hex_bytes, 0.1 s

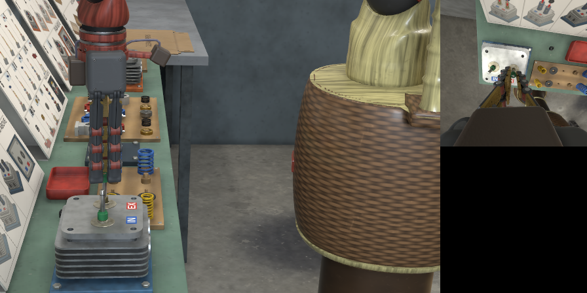R -152 389 962, 0 100 0, -28 0 96, 12. Camera 534, 2 34 94, 100 -5 0

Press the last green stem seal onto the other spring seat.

801802814800800800EB0
